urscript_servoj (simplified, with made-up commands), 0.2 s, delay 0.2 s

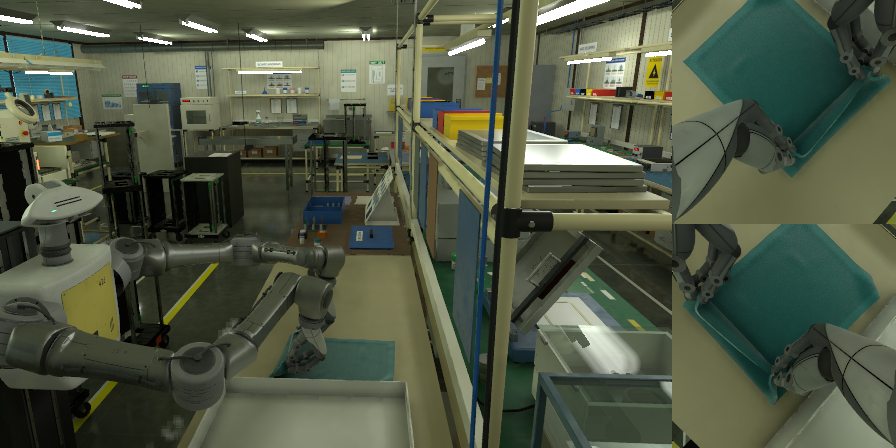R joints 77 19 -54 79 86 -99 63, 604 75 850, -71 3 -70, 69 22 -69, 0, tips 18 45 135, 29 59 136, 6 50 132, -11 51 131. L joints 65 54 -50 90 95 -102 35, 611 266 848, -72 3 -69, -66 27 70, 0, tips 17 -40 135, 25 -53 135, 7 -56 135, -11 -51 132. Torso joints 573. Base. Camera 817 -1100 1560, -7 96 -27, 100 7 -1
right: servoj([1.3398, 0.3304, -0.9456, 1.3760, 1.4937, -1.7311, 1.1033])
right: rq_move(255)
right: set_thumb([0.018, 0.045, 0.135])
right: set_index([0.029, 0.059, 0.136])
right: set_middle([0.006, 0.050, 0.132])
right: set_ring([-0.011, 0.051, 0.131])
left: servoj([1.1366, 0.9492, -0.8802, 1.5785, 1.6545, -1.7720, 0.6129])
left: rq_move(255)
left: set_thumb([0.017, -0.040, 0.135])
left: set_index([0.025, -0.053, 0.135])
left: set_middle([0.007, -0.056, 0.135])
left: set_ring([-0.011, -0.051, 0.132])
set_torso([0.573])
set_base([0.000, 0.000, 0.0000])

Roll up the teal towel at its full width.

right: servoj([1.3534, 0.2874, -0.9553, 1.2432, 1.5264, -1.7563, 1.0577])
right: set_thumb([0.022, 0.079, 0.117])
right: set_index([0.020, 0.037, 0.126])
right: set_middle([0.006, 0.047, 0.130])
left: servoj([1.1839, 0.9074, -0.9609, 1.4698, 1.6795, -1.7886, 0.6004])
left: set_thumb([0.022, -0.078, 0.117])
left: set_index([0.019, -0.033, 0.126])
left: set_middle([0.006, -0.045, 0.129])
set_base([0.000, 0.000, -0.0002])
